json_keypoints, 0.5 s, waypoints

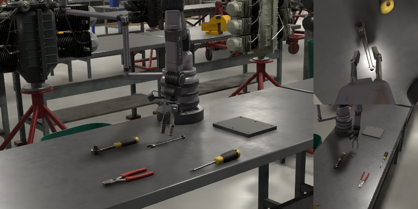R 327 -18 917, 17 -17 -97, -71 -70 0, 34. Camera 2177 236 1502, -96 -15 -25, -14 99 -3
{"arm": {"points": [306.5, 2.6, 1034.0, 346.3, 1.5, 917.6, 307.4, -36.7, 917.4]}}

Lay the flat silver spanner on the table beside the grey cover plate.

{"arm": {"points": [303.3, 5.4, 1005.2, 343.3, 4.5, 888.8, 304.2, -33.5, 888.4]}}
